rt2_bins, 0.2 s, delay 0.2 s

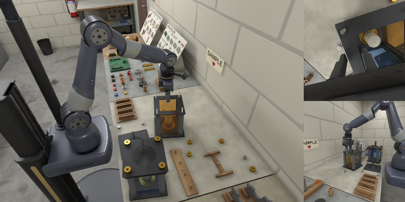R 504 90 1016, 0 -2 -100, -23 -97 2, 38. Base. Camera 257 -685 1652, 16 76 -63, 97 -24 -5

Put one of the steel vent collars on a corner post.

0 114 129 151 128 128 139 167 128 128 128
